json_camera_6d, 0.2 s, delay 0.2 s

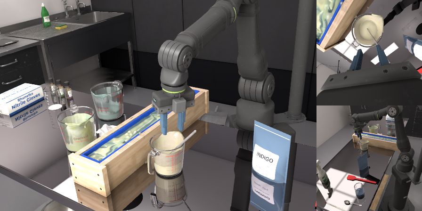R 41 65 989, -1 86 52, 91 -20 36, 42. Camera 656, -7 -90 -43
{"arm": {"position": [0.041, 0.065, 0.989], "rotation": [-0.411, -0.476, 0.777, 0.911, -0.204, 0.357], "gripper": 0.042}}

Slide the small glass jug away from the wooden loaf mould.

{"arm": {"position": [0.014, 0.085, 0.990], "rotation": [0.064, -0.487, 0.871, 0.997, -0.006, -0.076], "gripper": 0.042}}
